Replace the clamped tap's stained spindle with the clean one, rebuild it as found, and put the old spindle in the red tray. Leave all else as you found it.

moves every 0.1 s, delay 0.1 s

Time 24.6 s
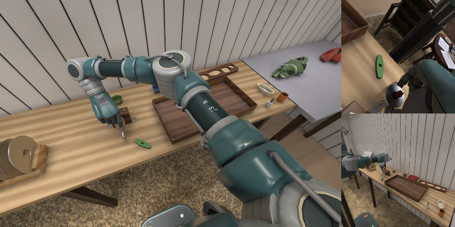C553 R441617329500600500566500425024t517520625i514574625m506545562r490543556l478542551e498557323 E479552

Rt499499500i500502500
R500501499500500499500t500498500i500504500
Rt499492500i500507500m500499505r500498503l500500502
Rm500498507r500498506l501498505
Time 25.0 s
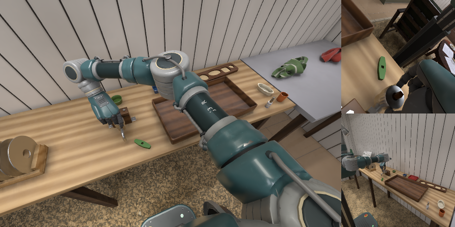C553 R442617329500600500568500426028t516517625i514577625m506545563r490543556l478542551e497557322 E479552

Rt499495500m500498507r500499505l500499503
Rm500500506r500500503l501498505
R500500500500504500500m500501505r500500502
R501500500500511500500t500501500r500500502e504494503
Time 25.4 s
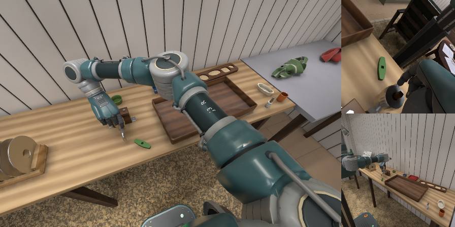C553 R442617329501600500567500426036t515511625i514581625m506543572r490541562l479540557e498558322 E479552

R502501500500525501500r500500502l500500502
R501501500501542501500r500500502
R501500500500552501500r500500502e539500515
R500501500500555501500r500500502
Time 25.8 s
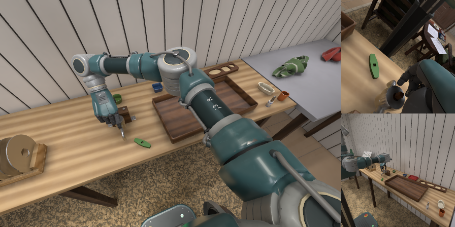C553 R442616329500600501528501404036t515512625i514581625m506544574r490541564l479539559e509557327 E479552

R500501499500556501500e554495512
R500501498500556501500
R499500499500556501500e553487506
R499501498500556501500
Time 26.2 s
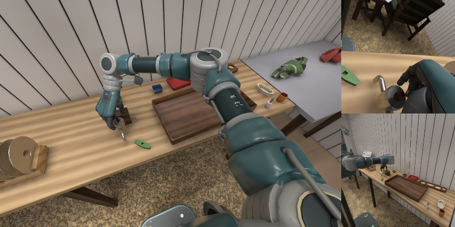C553 R442618329501600500450501413036t515512625i514582625m506544574r490541566l479539559e530557331 E479552

R498500498500552501500e540475499
R498499498501545501500e524463497
R498500498501540501500e510454495
R498501498500534501500
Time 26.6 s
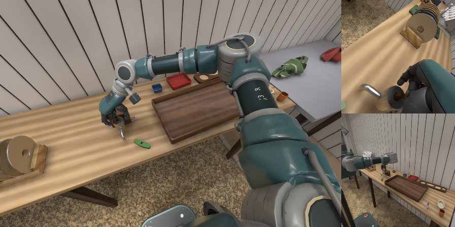C553 R441617329501600500405501468036t515512625i514582625m506544574r490541566l479539559e540543331 E479552

R498500497500528501500e493454491
R499500498500524501500
R499500498500523500500e489468491
R499501497500524500500e498490497
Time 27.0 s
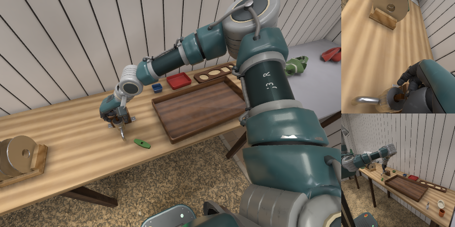C553 R441617329500600500400500507036t515512625i514582625m506544574r490541566l479539559e536527327 E479552

R499502498500529500500e507513504
R500501499500535501500e510529508
R500500500501538501500
R498500499501544501500
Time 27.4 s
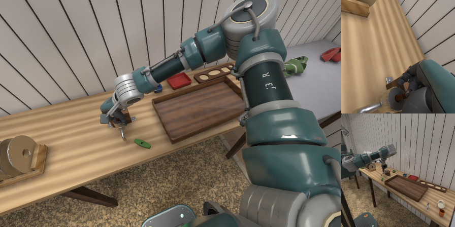C553 R442617329500600499413501549036t515512625i514582625m506544574r490541566l479539559e537537330 E479552

R497501498500551500500
R498501498500555500500e458502498
R499501499501556500500e451499494
R500501499501556500500
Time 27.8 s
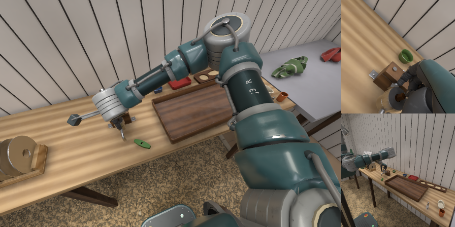C553 R441617329499600500469500595036t515512625i514582625m506544574r490541566l479539559e521541329 E479552

R500501498500556499500e454504490
R501501498499556499500e457502488
R500501498499556500500
R500502499500556500500e469509489
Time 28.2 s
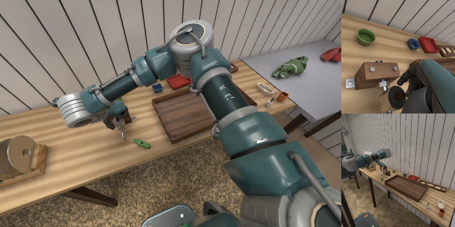C553 R442617329500600500548500588036t515512625i514582625m506544574r490541566l479539559e504545325 E479552

R500502499500554499500t500502500i501497501e473508489
R500500499500540499500t500505500i501495501
R500501498500522500500e494512498
R501501499500509500500t500504500i500495500
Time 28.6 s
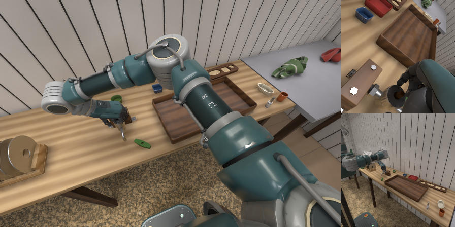C553 R442617329501600500592499539031t515515625i515578626m506544574r490541566l479539559e497551322 E479552

R501501499t500504500i500493500
Rt500504500
Rt500504500i500498500
Rt500505500i500499499
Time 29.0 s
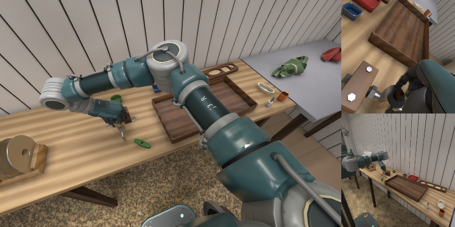C553 R442616329501600500594499535024t516519625i515574626m506544574r490541566l479539559e497551322 E479552

Rt500505500
R499501499500494500500t500506499i501489498
R500500499500486500500t501514497i502479496m500500497r500500497l500500498e503486501
R500500499500469500500t501521494i503472493l501500497
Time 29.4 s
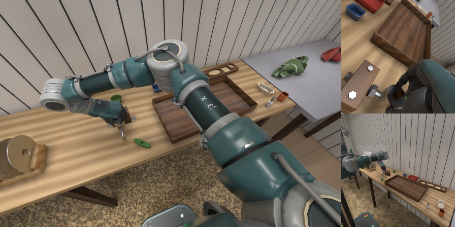C553 R442617329501600500590499544021t516522625i515574626m506544573r490541565l479539559e497550322 E479552

R499500499500454500500t501522494m500500497r500500497
R498500499500446500500m500500497r500500497l501501498e526475508
R498500499500444500500m500500497r500500497l500500498
R497500499500444500500t501521494m500500497r500500497l500500498
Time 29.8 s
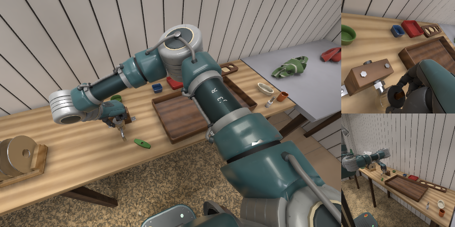C553 R442617329501600500538500593021t515523624i514573626m506544569r490541561l479540556e507542326 E479552

R497500499500445500500m500500497r500500497l500500498e542481508
R497500498500445500500
R497500498500444500500t503522494m500500497r500501497l500501498e549487505
R498500498500444500500
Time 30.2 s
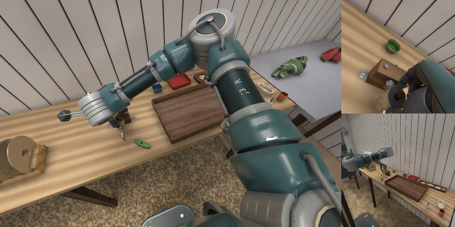C553 R441617329501600500459500591021t513521624i514572626m506544566r490541558l479540553e524538329 E479552

R498500498500445500500e545491500
R498500498499453501500t504523494i504476493m500501498r499501499l500501499
R498501498499461501500
R498501497499466500500e510483496
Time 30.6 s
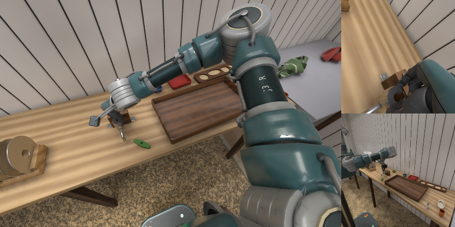C553 R441617329501600500410501543022t514520624i514571625m506545563r490542557l478541552e538536329 E479552

R498501497500469500500
R498501497500472500500
R499501498499473500500
R499501498499474500500e509521504
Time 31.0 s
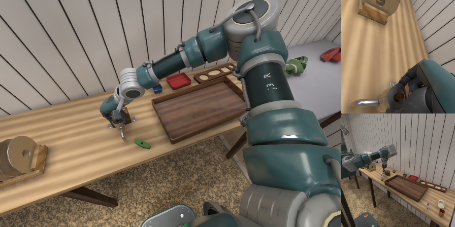C553 R441617329501600501400501502023t515520625i514570625m506545563r490542556l478542552e539535329 E479552

R499501497499473500500i504479494r500501499l500500499
R499501497500467499500
R500501497499462499500
R500501497499457499500e481529503
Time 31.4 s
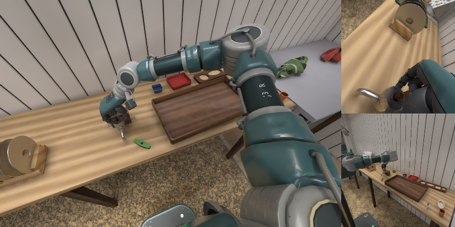C553 R441617329500600501409501458023t516520625i516570625m506545563r490543556l478542551e540550331 E479552

R500501498499451499500
R500501498500446499500t501525493e456514499
R501501498500444500500
R501501499500443500500e446499492
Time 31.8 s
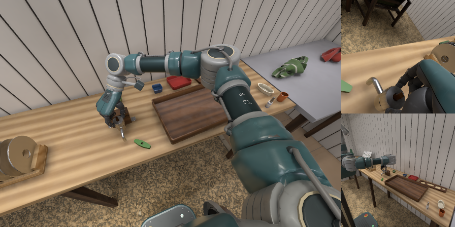C553 R441617329500600500463500407022t516520624i516571626m506545563r490543556l478542551e524558330 E479552

R501501499500444499500
R500501499501444498500
R500501499501444499500e452492484
R500501499501452499500t500513497i501487497
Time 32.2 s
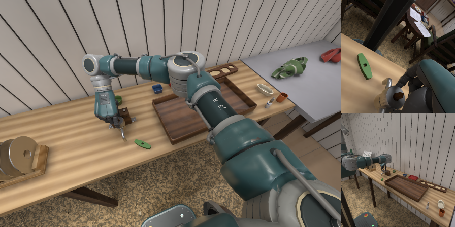C553 R442617329499600499542499409022t516521624i516571626m506545563r490543556l478542551e503558325 E479552

R500500499501469499500t500501500i500499500
R500501500501484499500t499499500i500501500
R500501500t499499500i500502500
Rt499499500i500502500
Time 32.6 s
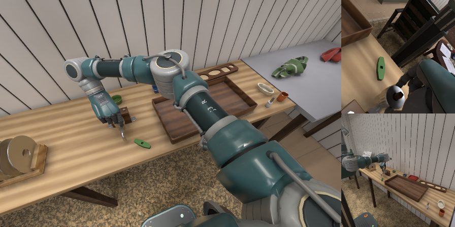C553 R442617329500600499567499426025t516519624i515573626m506545563r490543556l478542551e498557323 E479552

Rt499498500i500502500
Rt499493500i500507500m500499504r500499502l500499501
Ri500507500m500499506r500498506l501498506
Rm500500507r500499504l500499504
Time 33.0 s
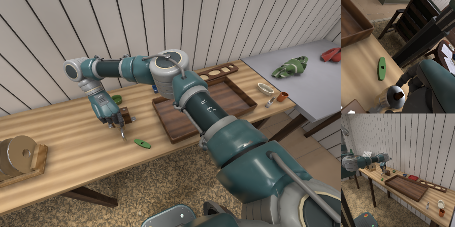C553 R442617329500600499567499426033t515513624i515580626m506544566r490541558l478540553e498557323 E479552

Rm500500506r500498504l501499503
Rm500500505r500499505l501499503
R500501499501506500500m500500504
R500501498501514500500r500501503
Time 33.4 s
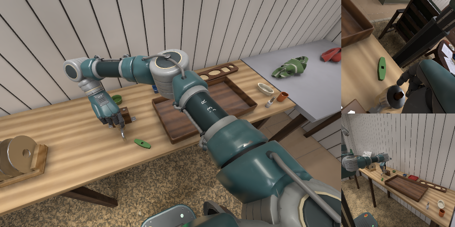C553 R442617329500600500565500424036t515511624i515581626m506544573r490540564l479539557e498557323 E479552

R500501499500530500500r500500502l500500502e517497507
R500501499500545501500r500500501
R500501499500554501500t500501500
R501501499500556501500e550498515
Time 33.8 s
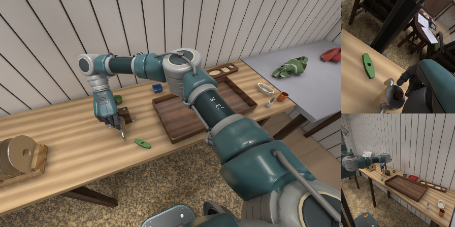C553 R442617329500600501513500401036t515511624i515581626m506544574r490540566l478539559e510558327 E479552

R500500499500556501500
R500499499500556501500
R499500498500557501500e553486505
R499501498500556501500
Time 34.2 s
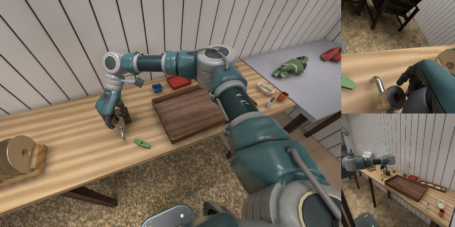C553 R442617329501600500436501423036t515512624i515581626m506544574r490540566l478539559e532556331 E479552

R498500498500550501500e534468498
R498500498501543501500e520458496
R498500498501538501500
R498500498500532501500e498452492
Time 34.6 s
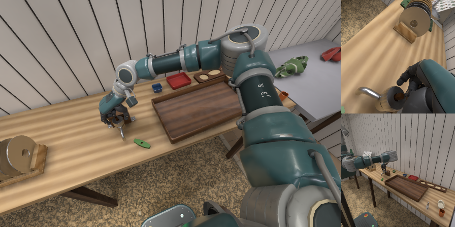C553 R441617329501600501402501478036t515512624i515581626m506544574r490540566l478539559e540542330 E479552

R498501498500526501500
R499500499500523501500e486458489
R500500498500523500500e492473492
R500501497500525500500e500493498
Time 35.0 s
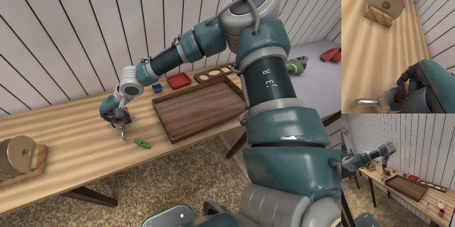C553 R442617329501600500401501513036t515512624i515581626m506544574r490540566l478539559e535526327 E479552

R499502497500530500500e509517505
R499501499500535500500e509529508
R499500500501539501500
R498500499501546501500
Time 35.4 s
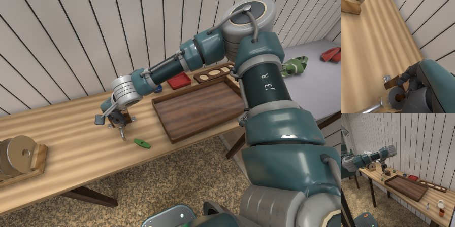C553 R441616329501600500419501558036t515512624i515581626m506544574r490540566l478539559e536536329 E479552

R498501498500552501500e464501499
R499501499500555500500
R499501499500556500500e453500494
R500501498500556499500
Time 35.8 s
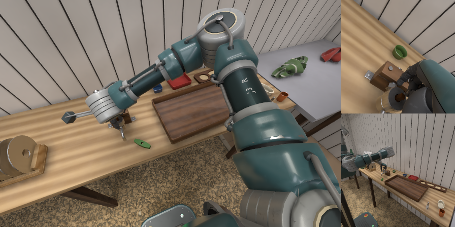C553 R441616329499600499483500599036t515512624i515581626m506544574r490540566l478539559e520539329 E479552

R500501498500556499500e455505490
R501502498500556499500e459503488
R500501499500556500500
R500501499500556500500e470508489
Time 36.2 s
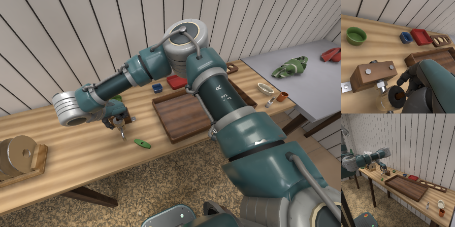C553 R442616329499600500560500580036t515512624i515581626m506544574r490540566l478539559e503543325 E479552

R500501499499552500500t500503500i500497500
R500501498500536499500t500505500i500495500e489517496
R501502498500519499500
R501501499500507500500t500504500i500495500e499507500
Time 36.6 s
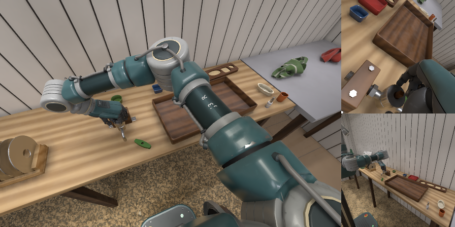C553 R442617329501600500593499537030t515516624i515577626m506544574r490540566l478539559e497552322 E479552

Rt500504500i500494500
Rt500504500i500499500
R499500499t500504500
Rt500504500
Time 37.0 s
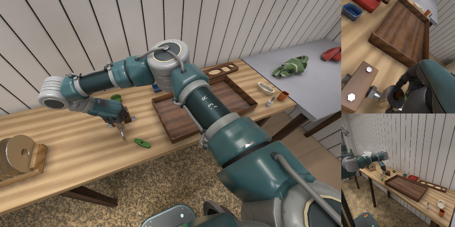C553 R442615329500600500594500535025t515520625i515576626m506544574r490540566l478539559e497551322 E479552

R499501499500499500500t500500499i500497500
R500501499500493500500t500508498i501488498m500500499r500500499l501500499e501489500
R500501499500483500500t501516497i502480496m500500497r500500497l501500497
R499500499500466500500e513480504
